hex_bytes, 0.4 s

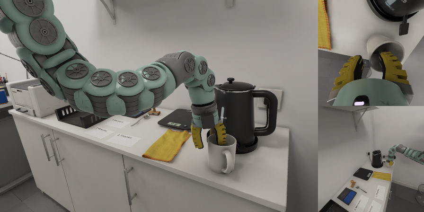R 128 289 493, 16 99 -1, 98 -16 -8, 38. Camera 380, -2 32 95, 100 7 0

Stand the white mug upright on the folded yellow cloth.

8067E091780080080094C
